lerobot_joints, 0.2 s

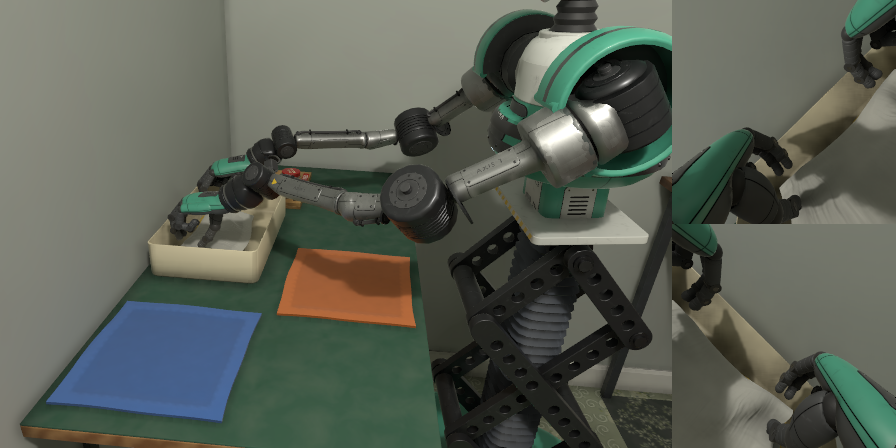R joints 42 26 -36 70 18 -39 22, 689 -220 57, 33 -3 -94, 94 12 32, 32, tips 15 23 124, 23 70 125, 6 70 125, -10 40 66, -22 39 59. L joints 57 1 -59 49 4 -39 46, 696 -33 58, 34 -1 -94, -92 23 -33, 32, tips 15 -24 124, 23 -70 125, 6 -70 126, -10 -40 66, -21 -39 59. Torso joints 299. Base. Camera 392 895 557, 1 -90 -44, -100 -3 4
{"right_j1.pos": 41.7, "right_j2.pos": 26.4, "right_j3.pos": -35.7, "right_j4.pos": 70.1, "right_j5.pos": 18.2, "right_j6.pos": -39.1, "right_j7.pos": 22.0, "right_grip.pos": 33, "right_thumb_x.pos": 14.9, "right_thumb_y.pos": 23.4, "right_thumb_z.pos": 124.2, "right_index_x.pos": 23.5, "right_index_y.pos": 69.9, "right_index_z.pos": 125.2, "right_middle_x.pos": 6.3, "right_middle_y.pos": 69.9, "right_middle_z.pos": 125.1, "right_ring_x.pos": -10.1, "right_ring_y.pos": 40.3, "right_ring_z.pos": 66.1, "right_little_x.pos": -21.7, "right_little_y.pos": 39.2, "right_little_z.pos": 59.4, "left_j1.pos": 57.4, "left_j2.pos": 0.8, "left_j3.pos": -59.0, "left_j4.pos": 48.7, "left_j5.pos": 3.7, "left_j6.pos": -39.3, "left_j7.pos": 46.2, "left_grip.pos": 33, "left_thumb_x.pos": 15.0, "left_thumb_y.pos": -23.5, "left_thumb_z.pos": 124.4, "left_index_x.pos": 23.3, "left_index_y.pos": -70.3, "left_index_z.pos": 125.1, "left_middle_x.pos": 6.0, "left_middle_y.pos": -69.9, "left_middle_z.pos": 125.6, "left_ring_x.pos": -9.7, "left_ring_y.pos": -40.3, "left_ring_z.pos": 66.2, "left_little_x.pos": -21.4, "left_little_y.pos": -38.7, "left_little_z.pos": 59.2, "t1.pos": 299.2, "forward.pos": 0.0, "left.pos": 0.0, "turn_left.pos": 0.0}

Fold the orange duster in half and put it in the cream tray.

{"right_j1.pos": 40.3, "right_j2.pos": 26.3, "right_j3.pos": -34.7, "right_j4.pos": 71.5, "right_j5.pos": 13.7, "right_j6.pos": -36.4, "right_j7.pos": 24.1, "right_grip.pos": 34, "right_thumb_x.pos": 15.1, "right_thumb_y.pos": 23.1, "right_thumb_z.pos": 124.2, "right_index_x.pos": 23.5, "right_index_y.pos": 70.4, "right_index_z.pos": 125.2, "right_middle_x.pos": 6.3, "right_middle_y.pos": 70.4, "right_middle_z.pos": 125.1, "right_ring_x.pos": -10.2, "right_ring_y.pos": 40.4, "right_ring_z.pos": 66.3, "right_little_x.pos": -20.9, "right_little_y.pos": 39.5, "right_little_z.pos": 58.8, "left_j1.pos": 56.8, "left_j2.pos": 1.6, "left_j3.pos": -59.4, "left_j4.pos": 50.6, "left_j5.pos": -1.7, "left_j6.pos": -38.3, "left_j7.pos": 50.2, "left_grip.pos": 34, "left_thumb_x.pos": 15.1, "left_thumb_y.pos": -23.0, "left_thumb_z.pos": 124.4, "left_index_x.pos": 23.3, "left_index_y.pos": -71.0, "left_index_z.pos": 125.1, "left_middle_x.pos": 6.0, "left_middle_y.pos": -70.6, "left_middle_z.pos": 125.5, "left_ring_x.pos": -9.8, "left_ring_y.pos": -40.4, "left_ring_z.pos": 65.6, "left_little_x.pos": -20.6, "left_little_y.pos": -38.9, "left_little_z.pos": 58.6, "t1.pos": 299.1, "forward.pos": 0.0, "left.pos": -0.1, "turn_left.pos": 0.0}
